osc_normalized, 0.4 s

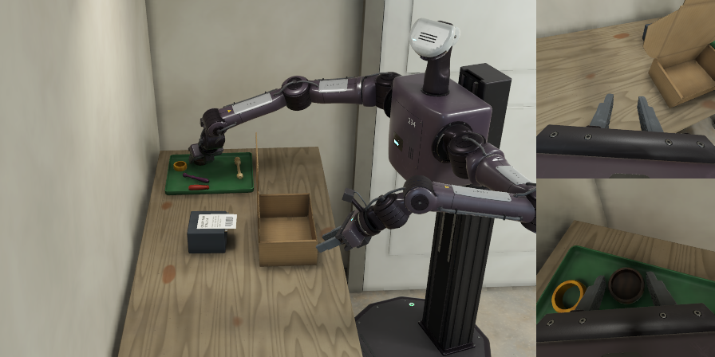R 619 -593 21, 7 -70 -71, -99 -10 0, 61. L 505 283 215, 57 -51 -64, -67 -74 0, 36. Base. Camera 1085 1585 1241, -27 -82 -51, -95 32 -1

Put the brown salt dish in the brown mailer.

[-0.003, 0.002, 0.004, -0.001, 0.005, -0.001, 0.23, 0.000, 0.000, 0.000, 0.000, 0.000, 0.000, 0.35, 0.000, 0.000, 0.000]
